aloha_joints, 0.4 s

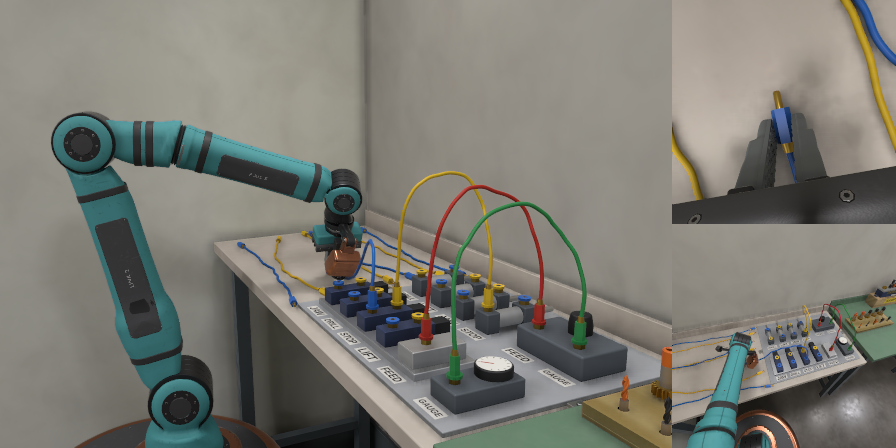R joints -12 -19 128 26 75 78, 410 173 16, -12 40 -91, 96 29 0, 15. Camera 444 -1340 453, -2 98 -21, 100 1 -2
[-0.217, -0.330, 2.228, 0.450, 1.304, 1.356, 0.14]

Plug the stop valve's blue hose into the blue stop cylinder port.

[-0.234, -0.328, 2.143, 0.380, 1.367, 1.422, 0.00]
